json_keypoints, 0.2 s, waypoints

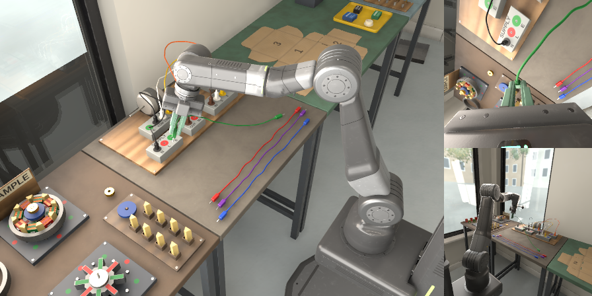R 624 211 1010, 16 31 -94, -76 -56 -32, 11. Base. Camera -49 845 1839, 44 -55 -71, -80 -60 -3
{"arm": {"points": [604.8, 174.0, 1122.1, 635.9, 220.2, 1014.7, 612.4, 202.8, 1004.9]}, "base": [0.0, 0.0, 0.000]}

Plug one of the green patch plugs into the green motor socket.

{"arm": {"points": [620.8, 172.0, 1129.2, 654.1, 208.0, 1019.2, 640.6, 194.8, 1012.6]}}
